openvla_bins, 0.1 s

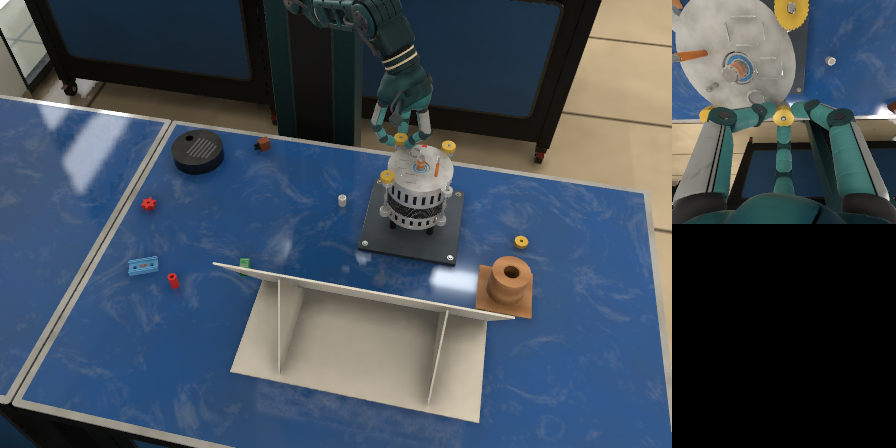R 121 -163 1163, 1 63 78, -72 -54 44, 21, tips 0 -20 151, 16 9 152, -16 9 151. Base. Camera 981, -1 -63 -78

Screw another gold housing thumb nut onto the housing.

128 128 128 128 104 99 38 128 127 128 130 128 128 126 128 128 128 128 128
